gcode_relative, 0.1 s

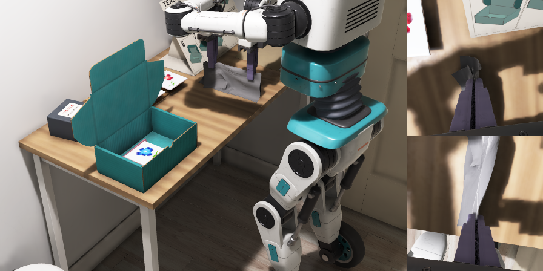R 308 34 79, 0 1 -100, 21 -98 -1, 2. L 468 67 78, 0 0 -100, 21 -98 0, 2. Base. Camera -884 1458 1106, 58 -58 -57, -71 -71 0

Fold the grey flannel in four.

T1 G91 G1 X1.2 Y-6.2 Z-6.2 A0.0 B0.0 C0.0 S0.0
T2 G91 G1 X1.2 Y-6.5 Z-6.2 A0.0 B0.0 C0.0 S0.0
